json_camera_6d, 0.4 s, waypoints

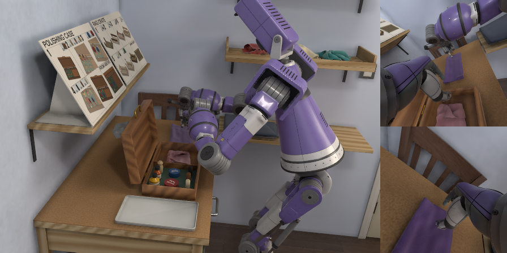R -41 -20 2058, -5 92 39, 7 -38 92, 29, tips 15 16 124, 15 77 125, 6 43 75, -10 40 66. L 2 18 1721, -12 82 56, 31 57 -77, 24, tips 15 -20 124, 15 -74 126, 6 -44 74, -10 -40 66. Base. Camera 826, 5 -92 -39
{"right": {"position": [-0.041, -0.020, 2.058], "rotation": [-0.997, -0.071, 0.042, 0.066, -0.383, 0.921], "gripper": 0.029, "thumb": [0.015, 0.016, 0.124], "index": [0.015, 0.077, 0.125], "middle": [0.006, 0.043, 0.075], "ring": [-0.010, 0.040, 0.066]}, "left": {"position": [0.002, 0.018, 1.721], "rotation": [0.945, -0.080, 0.319, 0.306, 0.567, -0.765], "gripper": 0.024, "thumb": [0.015, -0.020, 0.124], "index": [0.015, -0.074, 0.126], "middle": [0.006, -0.044, 0.074], "ring": [-0.010, -0.040, 0.066]}, "base": [0.000, 0.000, 0.000]}

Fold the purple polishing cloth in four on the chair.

{"right": {"position": [-0.042, -0.007, 2.066], "rotation": [-0.994, -0.084, 0.074, 0.101, -0.380, 0.919], "gripper": 0.029, "thumb": [0.015, 0.016, 0.124], "index": [0.015, 0.077, 0.125], "middle": [0.006, 0.043, 0.075], "ring": [-0.010, 0.040, 0.066]}, "left": {"position": [0.002, 0.018, 1.721], "rotation": [0.945, -0.079, 0.319, 0.306, 0.567, -0.765], "gripper": 0.024, "thumb": [0.015, -0.020, 0.124], "index": [0.015, -0.074, 0.126], "middle": [0.006, -0.044, 0.074], "ring": [-0.010, -0.041, 0.065]}, "base": [0.000, 0.000, 0.000]}
